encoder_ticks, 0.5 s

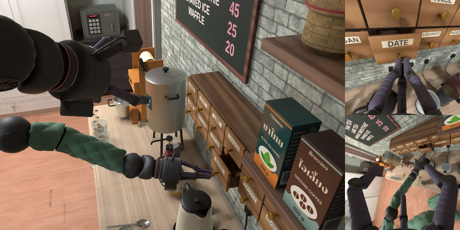R joints 38 -38 0 107 28 57 143, 327 -410 456, 84 1 -54, -15 -96 -25, 102. L joints -40 72 29 38 140 28 48, 608 -491 22, 45 -88 -14, -74 -46 50, 6. Torso joints 484. Camera -48 -713 700, 74 39 -55, 47 -88 0
2484,1621,2047,3268,2362,2696,3681,102,1592,2872,2380,2477,3636,2367,2597,6,484

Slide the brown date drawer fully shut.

2487,1623,2047,3266,2365,2697,3678,102,1592,2901,2349,2459,3615,2353,2621,8,484
